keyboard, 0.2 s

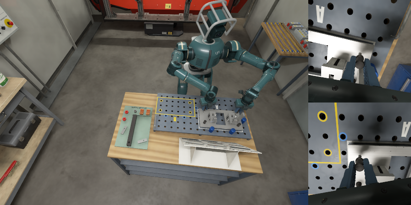R 371 983 625, 1 100 0, 99 -1 15, 19. L 619 982 597, 0 100 0, 99 0 -10, 19. Base. Camera 1915, -2 82 57, 100 3 0

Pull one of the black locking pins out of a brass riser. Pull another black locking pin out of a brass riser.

R> a20 r18 w15 x19 L> a15 r18 w17 x19
